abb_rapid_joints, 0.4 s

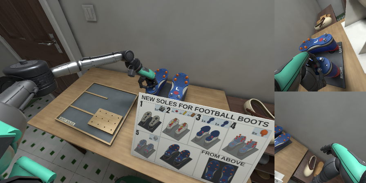R joints -2 128 37 88 117 -77 21, 481 -335 551, 0 0 -100, 100 0 0, 96, tips 15 -12 123, 21 106 124, 4 106 125, -13 107 122, -28 104 102. L joints 83 47 -85 84 102 -53 -36, 565 139 133, 0 0 -100, -42 91 0, 8, tips 18 -30 107, 18 -62 109, 6 -43 67, -9 -40 59, -21 -40 53. Torso joints 258. Base. Head 20 39. Camera 128 29 554, 66 27 -71, 34 -94 -4
T_ROB_R: MoveAbsJ [-1.8,128.2,36.8,88.1,117.3,-77.4,20.6], vmax, fine, tool0;
T_ROB_R: g_MoveTo 96.0;
T_ROB_R: Set_thumb [14.9,-12.0,123.1];
T_ROB_R: Set_index [21.1,105.6,124.2];
T_ROB_R: Set_middle [4.0,106.3,125.3];
T_ROB_R: Set_ring [-12.5,106.7,121.6];
T_ROB_R: Set_little [-28.1,104.4,102.2];
T_ROB_L: MoveAbsJ [82.7,46.6,-85.1,83.7,102.3,-52.6,-36.3], vmax, fine, tool0;
T_ROB_L: g_MoveTo 7.6;
T_ROB_L: Set_thumb [17.9,-30.1,107.0];
T_ROB_L: Set_index [18.2,-62.0,108.6];
T_ROB_L: Set_middle [6.4,-43.4,66.6];
T_ROB_L: Set_ring [-9.3,-40.3,58.7];
T_ROB_L: Set_little [-20.8,-40.2,53.2];
Set_torso [258.1];
Set_base [0.0,0.0,0.0];
Set_head [20.0,39.0];

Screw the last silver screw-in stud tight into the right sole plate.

T_ROB_R: MoveAbsJ [-2.0,128.2,36.7,88.2,117.2,-77.2,20.6], vmax, fine, tool0;
T_ROB_L: MoveAbsJ [87.7,50.5,-93.7,99.4,65.3,-47.6,30.0], vmax, fine, tool0;
T_ROB_L: g_MoveTo 14.4;
T_ROB_L: Set_thumb [16.9,-26.1,107.0];
T_ROB_L: Set_index [17.1,-68.5,107.8];
T_ROB_L: Set_middle [6.5,-43.3,73.0];
T_ROB_L: Set_ring [-10.2,-40.0,62.4];
T_ROB_L: Set_little [-21.1,-40.1,56.6];
Set_torso [259.4];
Set_base [0.1,0.0,0.0];
